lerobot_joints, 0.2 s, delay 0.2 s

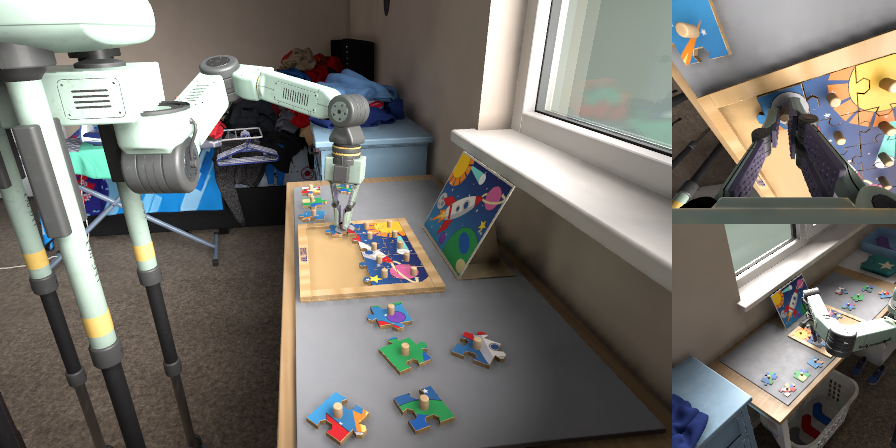R joints -82 109 89 126 69 82 -112, 574 106 50, -8 -4 -100, 94 -34 -6, 9. Torso joints 553. Base. Camera 472 -826 452, 9 91 -41, 99 -11 -3
{"j1.pos": -81.9, "j2.pos": 108.9, "j3.pos": 89.1, "j4.pos": 125.7, "j5.pos": 68.7, "j6.pos": 81.6, "j7.pos": -111.9, "grip.pos": 8, "t1.pos": 553.0, "forward.pos": 0.0, "left.pos": 0.0, "turn_left.pos": 0.0}

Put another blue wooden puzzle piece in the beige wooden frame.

{"j1.pos": -81.9, "j2.pos": 108.8, "j3.pos": 89.5, "j4.pos": 125.7, "j5.pos": 69.1, "j6.pos": 81.4, "j7.pos": -111.9, "grip.pos": 6, "t1.pos": 552.9, "forward.pos": 0.1, "left.pos": 0.1, "turn_left.pos": 0.0}
